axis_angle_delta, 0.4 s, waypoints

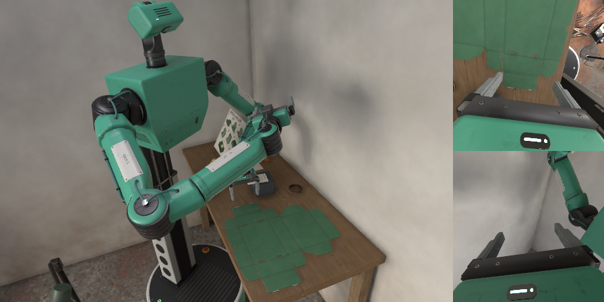R 475 108 642, -39 92 10, -88 -34 -33, 110. L 294 160 152, 7 -8 -99, -66 -75 1, 110. Base. Camera 910 -731 1016, -54 68 -50, 81 57 -9

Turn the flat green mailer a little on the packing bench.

right position: 11.1 -2.7 -6.8; rotation: 0.07 0.81 -0.59 47.0
left position: 0.0 0.0 0.0
base: 0.0 0.0 0.0
